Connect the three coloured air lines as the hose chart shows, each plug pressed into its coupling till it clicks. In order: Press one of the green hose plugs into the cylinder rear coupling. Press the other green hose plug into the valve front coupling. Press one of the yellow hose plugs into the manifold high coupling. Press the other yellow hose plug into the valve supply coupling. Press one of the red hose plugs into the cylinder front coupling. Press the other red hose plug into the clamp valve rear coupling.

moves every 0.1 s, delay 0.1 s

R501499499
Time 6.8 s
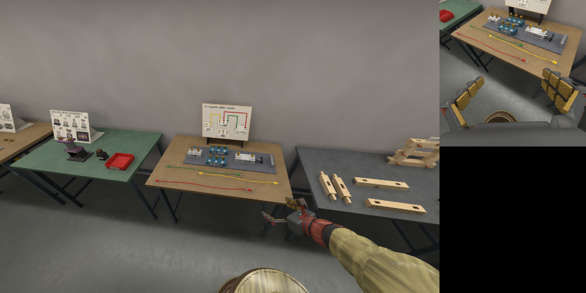C542 R567668329469566569592501540132e541546230

B501503500
B505510500
B510519500
B515528500
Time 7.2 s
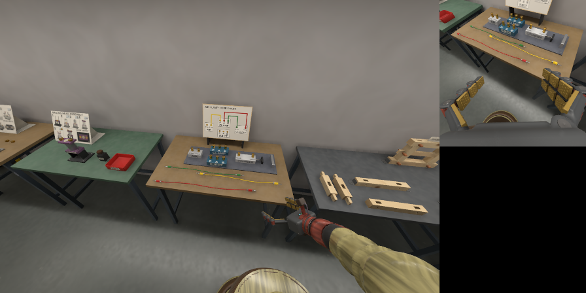C542 R566668329469566569592502540132e540546231

B520537500
R497499501 B524544500
B527550500
B530555500
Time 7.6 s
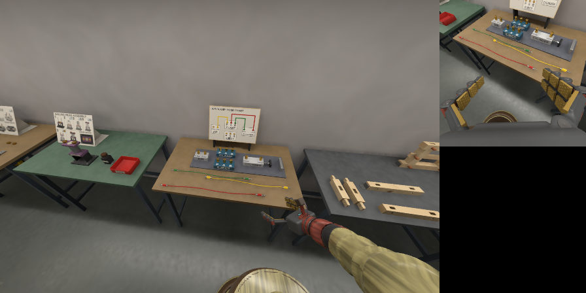C542 R566668329469566569592501540132e540546230

B531558500
B531559500
B531559500
B530556500
